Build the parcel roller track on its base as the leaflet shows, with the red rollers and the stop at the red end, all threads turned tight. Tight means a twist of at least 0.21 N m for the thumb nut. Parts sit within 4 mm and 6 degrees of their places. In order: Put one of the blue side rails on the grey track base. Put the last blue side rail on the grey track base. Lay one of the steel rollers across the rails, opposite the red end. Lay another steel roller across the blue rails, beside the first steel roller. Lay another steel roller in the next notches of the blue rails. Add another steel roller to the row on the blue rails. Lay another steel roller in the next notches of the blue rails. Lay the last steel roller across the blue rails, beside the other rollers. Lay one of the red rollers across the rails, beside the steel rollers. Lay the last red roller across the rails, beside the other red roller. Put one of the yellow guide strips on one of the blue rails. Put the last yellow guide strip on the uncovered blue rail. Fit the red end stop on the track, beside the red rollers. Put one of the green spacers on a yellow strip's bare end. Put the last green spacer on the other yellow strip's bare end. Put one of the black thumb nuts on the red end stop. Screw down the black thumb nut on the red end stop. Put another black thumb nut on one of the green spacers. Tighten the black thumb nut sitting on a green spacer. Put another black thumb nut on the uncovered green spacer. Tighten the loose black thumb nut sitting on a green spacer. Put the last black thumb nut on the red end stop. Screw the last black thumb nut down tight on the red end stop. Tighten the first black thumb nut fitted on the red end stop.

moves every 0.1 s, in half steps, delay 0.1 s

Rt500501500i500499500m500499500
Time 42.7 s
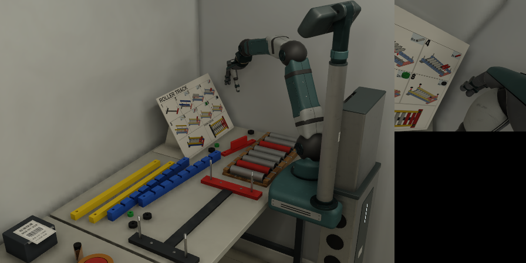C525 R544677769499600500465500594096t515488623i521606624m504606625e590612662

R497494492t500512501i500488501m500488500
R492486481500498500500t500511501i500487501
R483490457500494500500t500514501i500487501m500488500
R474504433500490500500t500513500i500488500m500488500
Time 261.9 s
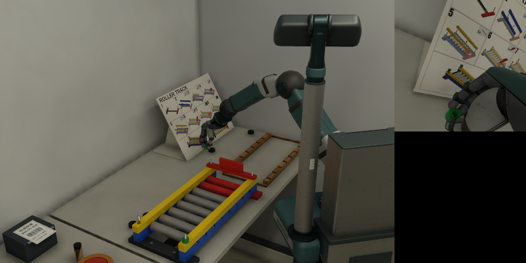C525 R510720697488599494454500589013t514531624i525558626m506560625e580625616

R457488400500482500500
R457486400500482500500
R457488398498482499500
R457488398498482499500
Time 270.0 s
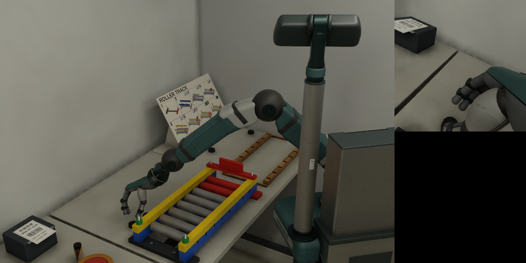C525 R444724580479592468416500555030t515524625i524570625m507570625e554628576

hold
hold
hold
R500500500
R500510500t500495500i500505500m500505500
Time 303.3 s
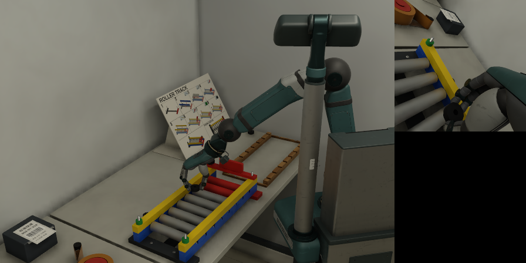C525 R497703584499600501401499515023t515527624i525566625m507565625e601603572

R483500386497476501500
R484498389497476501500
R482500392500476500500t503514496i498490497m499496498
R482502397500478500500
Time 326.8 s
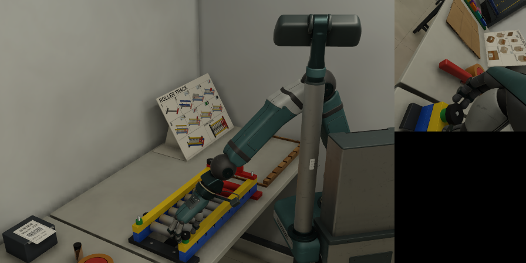C525 R490712534485597521418499443038t515520625i524574626m506573625e587607562

R500500500
hold
Rt501506500i499493500m500495500
hold
Rt500506500i500493500m500495500
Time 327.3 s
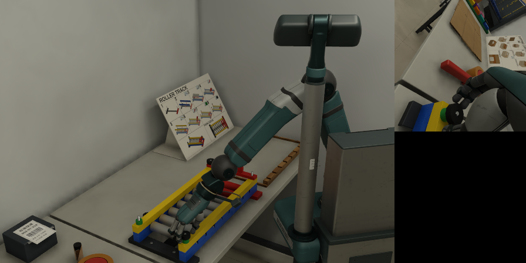C525 R490712534483596522419500441036t515521625i524572626m506573625e587607562

Rt500505500i500493500m500495500
Rt499500500i500498499m500495500
Rm500498500
Rt501512497i499492498m500496498
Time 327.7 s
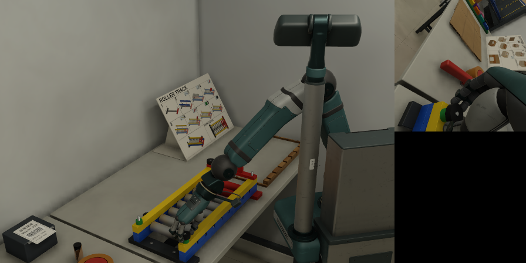C525 R490712534483596522419500441026t515525625i524567626m506567626e587607562

Rt502525492i498486496m500491496
R502500501498502499500t502525492i498485496m500490496
R499500502492512494500t502522493i498487496
R498498504485524491500t502524492i498485496m499489496
R498498504481528489500m499489495
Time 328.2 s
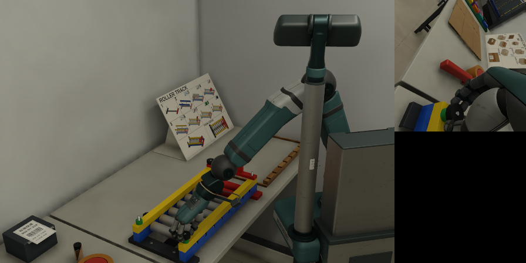C525 R490712534486597520417500444023t515528624i524566626m507566625e587607562

R498498504481530489500t504526490i497485495m499488495
R497498505480530491500t506529489i497485495m499486495
R498498508479532492500t508530488m499486494
R498498508478532494500i497485495
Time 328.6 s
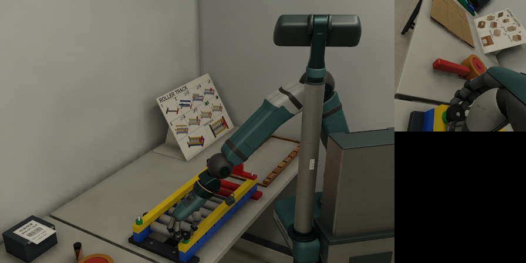C525 R490712533497600508407500464022t511528624i524564625m506567625e586608562

R498500508478532494500t511530489m499485494
R499500511480532495500
R499500511479532497500t514529489
R500498509477532498500
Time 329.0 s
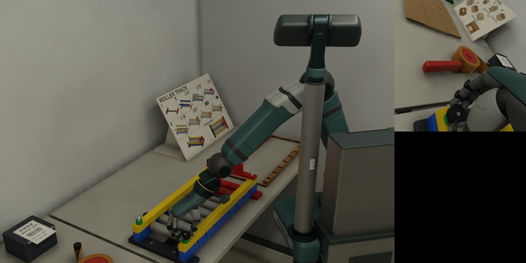C525 R490712533501600492401500486020t507530623i525563626m506568624e586607562

R499500511476532500500t517528489i496485494m499484494
R501500512477532502500
R501500512477532502500t519528489
R501500512474530503500
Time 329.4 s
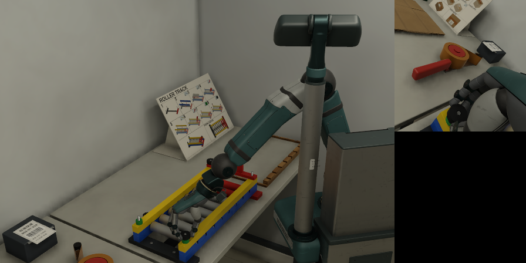C525 R490712533497597475400499508019t507531623i525563626m505568624e588607563

R501500512476528504500
R501500512483520503500t519528489i496483493
hold
Rt520528488
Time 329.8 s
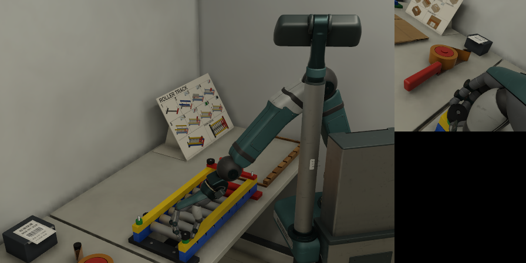C525 R490712533490592462403500526020t508531623i526564626m505568624e589607564

hold
Rt512522492i496486495m500487496
Rt505508499i498495499m500495499
Rt499499500i500501500m500501500
Rt499497500i500503500m500503500
Rt500495500i500505499m500505500
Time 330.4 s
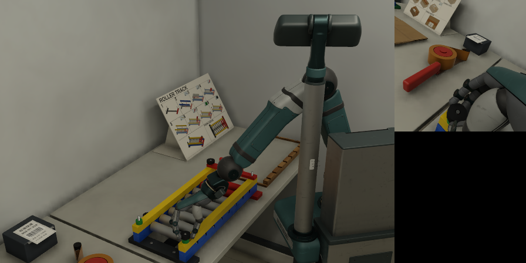C525 R490712534489592462404500526022t509529623i527565626m505569625e589607564

Rt503489500i499510498m500510500
Rt505491501i498510499m501505501
Rt505494501i497505500m501500501
R500496500t503499501
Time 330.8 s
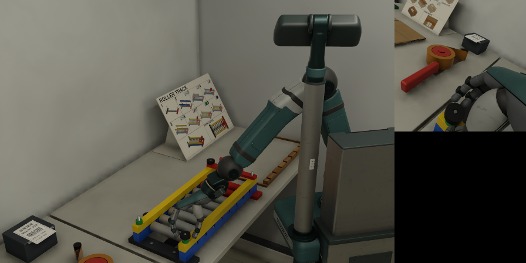C525 R490712534489592461404500527040t511520624i526574625m505577625e589607564

R500476500m501498500
R501450503t501501500i500499500
R504424511
R508408521502502501500
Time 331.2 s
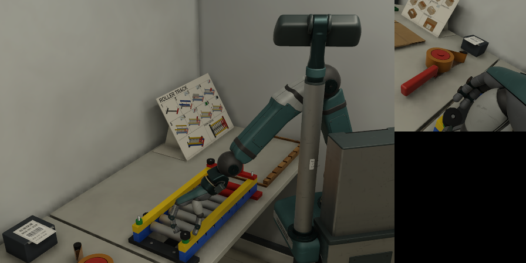C525 R490707535489592461404500528040t514519625i524575625m506574625e592605565

R517412543503508499500
R524424567503512499500
R530448587503516499500
R533474599504518500500
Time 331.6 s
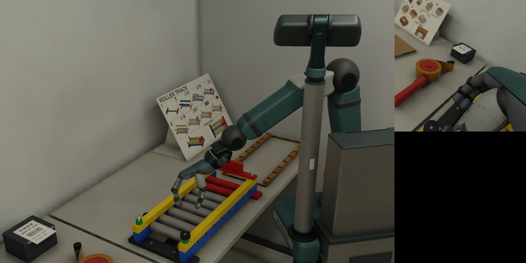C525 R493688544487592463405499532040t515520624i524575625m507574625e607602568

R535498605504520500500
R535512607504522500500
R535516609504524500500
R535518609505524498500
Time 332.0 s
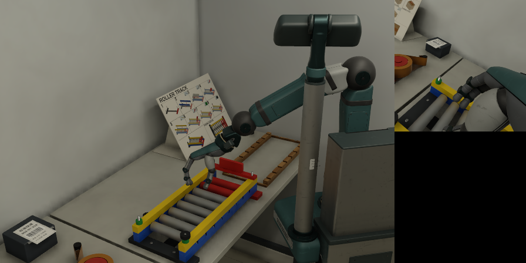C525 R501685565481593468411498546040t515520624i524575625m507574625e618602569

R536520612505524498500
R537520613505526498500
R536518612505526498500
R536520612505526498500
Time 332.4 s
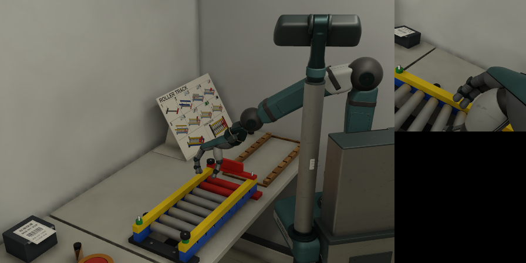C525 R508689588476594474421497562040t515520624i524575625m507574625e622602568

R537520613505526498500
R538520611504526497500
R538520611504526497500
R539520614505524498500
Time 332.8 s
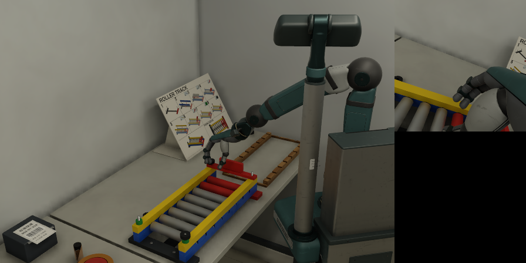C525 R516693611473594481435497576040t515520624i524575625m507574625e620602567

R539520614506524496500
R540520612504524495500
R538518611504524497500
R539518614504522497500
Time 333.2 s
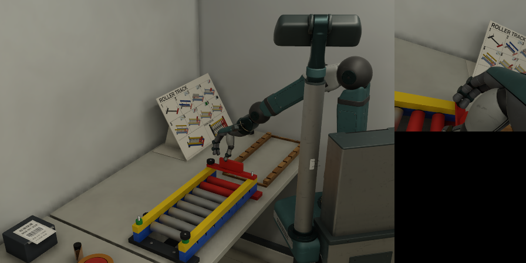C525 R523697634473595488449496586040t515520624i524575625m507574625e614602570

R539520614504520495500
R540522612504520497500
R541520610504520497500
R541518610504518497500
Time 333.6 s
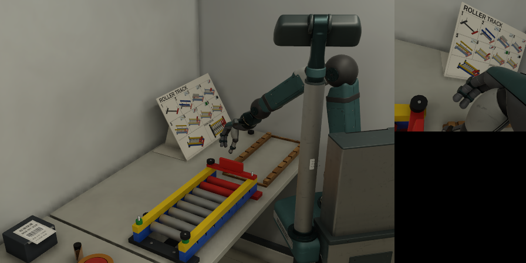C525 R531701657473596494463496593040t515520624i524575625m507574625e607603579

R539520609504516495500
R538520611504514495500
R540520612504514497500
R541520610504514497500
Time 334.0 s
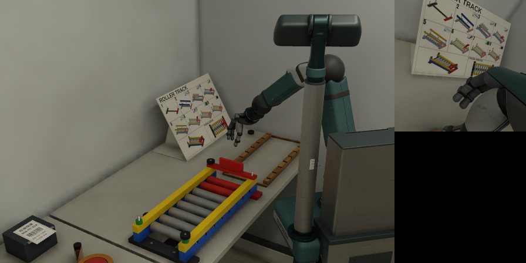C525 R539704680475597498474495596040t515520624i524575625m507574625e601606592

R539520609504512497500
R539520609502512496500
R539522609502510496500
R539520609504510497500
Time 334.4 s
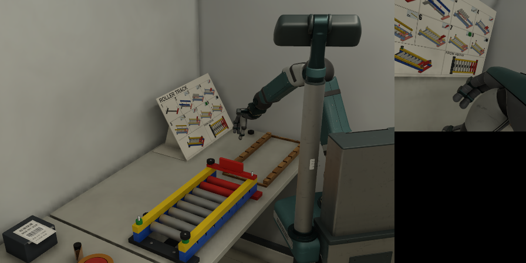C525 R546708703478597502483495598040t515520624i524575625m507574625e598613607

R538520607504508497500
R538520607502508496500
R537520608502508496500
R537522608504506497500
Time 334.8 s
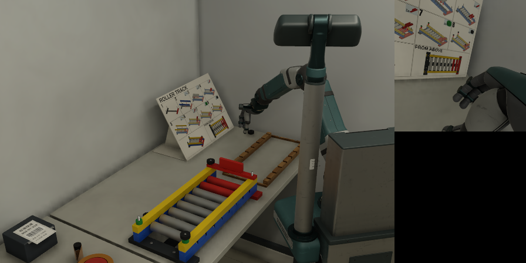C525 R554712726481598504490494599040t515520624i524575625m507574625e597622622

R537524604504506497500
R534526600502506496500
R533530598502504496500
R531536588504504497500
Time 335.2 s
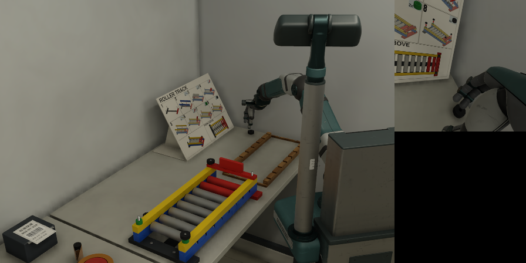C525 R562716749483598505494494600040t515520624i524575625m507574625e598638637

R523540564
R514540540503502499500
R507526519
R503510508
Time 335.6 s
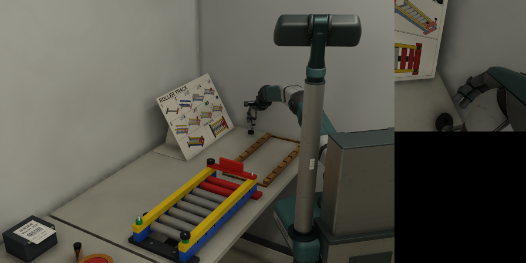C525 R567724763485599506496493600040t515520624i524575625m507574625e598655647

hold
hold
R498520499
R498538499
